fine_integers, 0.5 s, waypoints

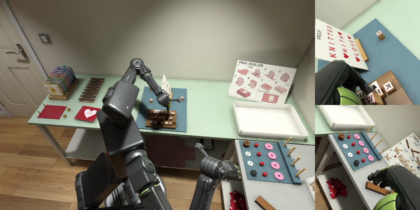R 360 -375 291, 0 0 -100, 100 0 0, 96, tips 15 -12 123, 21 106 124, 4 106 125, -13 107 122, -28 104 102. L 401 227 103, 4 -10 -99, -51 -86 6, 7, tips 15 -31 124, 16 -61 125, 6 -45 62, -10 -42 56, -22 -42 51. Base. Camera -21 -593 1107, 26 64 -72, 92 -40 -2
35986,-37502,29058,-22195,-22193,9,9600,1494,-1203,12306,2111,10564,12424,395,10632,12533,-1254,10667,12163,-2815,10435,10223,40078,22656,10336,29492,-8052,1001,694,1503,-3105,12418,1593,-6063,12540,641,-4533,6249,-1002,-4229,5583,-2200,-4206,5054,0,0,0

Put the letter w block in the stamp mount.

36027,-37490,29074,-22204,-22197,4,9600,1492,-1200,12307,2112,10562,12425,393,10631,12533,-1256,10666,12164,-2816,10434,10224,37978,20924,7101,29335,-7933,963,0,1684,-4589,11997,1830,-4696,12033,638,-4535,6239,-1054,-4182,5655,-2163,-4207,5040,-6,-9,1
